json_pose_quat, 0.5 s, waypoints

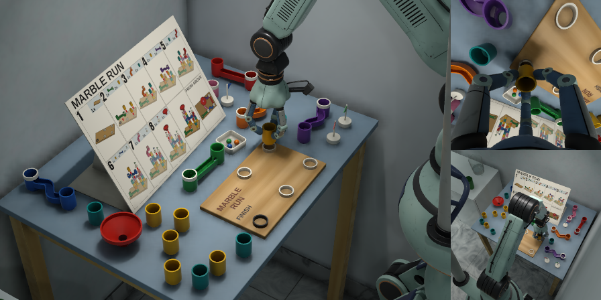R 427 31 75, -1 0 -100, -18 98 0, 28, tips 0 -22 145, 19 11 145, -19 11 145. Base. Camera -347 1207 1202, 47 -60 -65, -80 -61 -1
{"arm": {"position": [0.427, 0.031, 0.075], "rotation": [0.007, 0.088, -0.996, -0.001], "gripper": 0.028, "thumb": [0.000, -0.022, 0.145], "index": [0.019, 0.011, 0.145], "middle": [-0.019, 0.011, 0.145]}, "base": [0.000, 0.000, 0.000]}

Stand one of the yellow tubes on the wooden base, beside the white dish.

{"arm": {"position": [0.426, 0.031, 0.055], "rotation": [0.007, 0.088, -0.996, 0.000], "gripper": 0.013, "thumb": [0.000, 0.004, 0.131], "index": [-0.014, -0.006, 0.121], "middle": [0.012, -0.009, 0.122]}}
